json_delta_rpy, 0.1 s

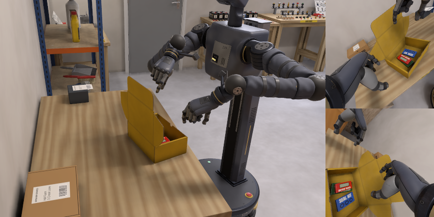R 539 105 284, 33 -5 -94, 69 69 20, 45, tips 15 6 125, 15 88 126, 6 44 75, -10 40 66, -22 39 59. L 509 315 219, -4 -25 -97, -89 44 -8, 42, tips 15 -6 124, 15 -84 125, 6 -44 74, -10 -40 66, -22 -39 60. Base. Camera 1164 1114 778, -48 -76 -45, -85 52 4

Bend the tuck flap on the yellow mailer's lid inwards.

{"right": {"position": {"x": 0.0, "y": -1.3, "z": 10.1}, "rotation": {"roll": 1.1, "pitch": 0.8, "yaw": -3.0}, "grip": 0.37, "thumb": {"thumb_x": 0.0, "thumb_y": 2.6, "thumb_z": 0.0}, "index": {"index_x": 0.0, "index_y": -4.3, "index_z": 0.0}}, "left": {"position": {"x": 5.5, "y": -0.1, "z": 2.5}, "rotation": {"roll": -0.9, "pitch": 0.2, "yaw": 1.7}, "grip": 0.36, "thumb": {"thumb_x": 0.0, "thumb_y": -4.0, "thumb_z": 0.1}, "index": {"index_x": 0.0, "index_y": 1.4, "index_z": 0.0}}}
